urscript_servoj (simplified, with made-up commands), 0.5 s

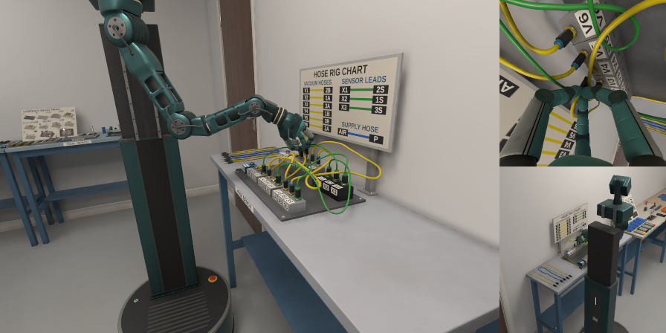R joints -62 20 89 6 -47 -138, 270 545 1012, -26 64 -73, -84 -52 -16, 3, tips 0 -11 151, 6 3 149, -10 6 151. Torso joints 789. Base. Camera 1078 65 1230, -91 30 -30, 33 94 -6
servoj([-1.0867, 0.3485, 1.5617, 0.1108, -0.8137, -2.4105])
rq_move(250)
set_thumb([0.000, -0.011, 0.151])
set_index([0.006, 0.003, 0.149])
set_middle([-0.010, 0.006, 0.151])
set_torso([0.789])
set_base([0.000, 0.000, 0.0000])

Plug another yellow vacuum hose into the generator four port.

servoj([-1.0762, 0.3551, 1.5473, 0.1459, -0.8197, -2.4378])
rq_move(255)
set_thumb([0.000, -0.008, 0.150])
set_index([0.005, 0.003, 0.148])
set_middle([-0.005, 0.003, 0.148])
set_base([0.000, 0.000, 0.0002])
